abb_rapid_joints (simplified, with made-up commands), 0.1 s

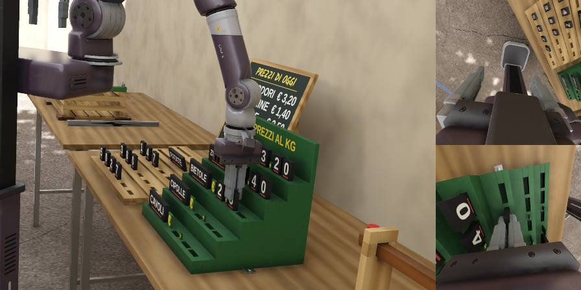R joints 94 37 49 71 0 23 -139, 30 -585 144, 0 0 -100, -70 72 0, 10. L joints -9 -6 9 125 0 53 9, 317 146 455, 0 0 -100, 0 -100 0, 94. Torso joints 875. Base. Camera -1201 -1001 545, 91 34 -22, 37 -92 9
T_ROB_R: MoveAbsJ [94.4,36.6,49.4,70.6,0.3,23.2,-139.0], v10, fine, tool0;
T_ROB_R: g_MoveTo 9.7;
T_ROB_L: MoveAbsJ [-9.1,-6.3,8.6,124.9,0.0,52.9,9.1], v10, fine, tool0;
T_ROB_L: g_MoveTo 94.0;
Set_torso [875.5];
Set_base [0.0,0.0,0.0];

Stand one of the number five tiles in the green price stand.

T_ROB_R: g_MoveTo 27.7;
Set_base [0.1,0.1,0.0];
